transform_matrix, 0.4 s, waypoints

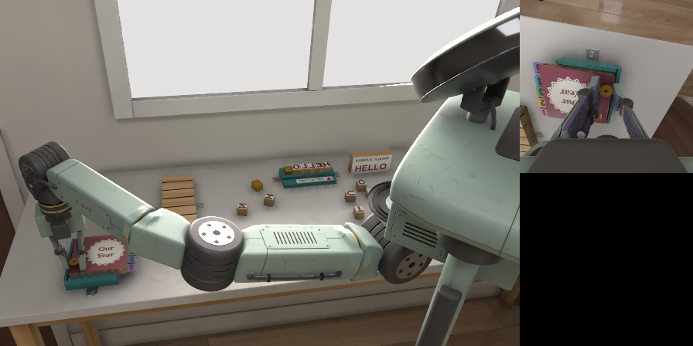R 804 315 60, 0 0 -100, 61 79 0, 20. Base. Camera 81 703 815, 44 -68 -58, -83 -56 2
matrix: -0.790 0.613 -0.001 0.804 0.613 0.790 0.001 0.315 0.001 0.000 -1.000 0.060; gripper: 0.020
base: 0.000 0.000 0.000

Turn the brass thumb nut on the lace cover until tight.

matrix: -0.069 0.998 0.000 0.804 0.998 0.069 0.001 0.314 0.001 0.000 -1.000 0.060; gripper: 0.000
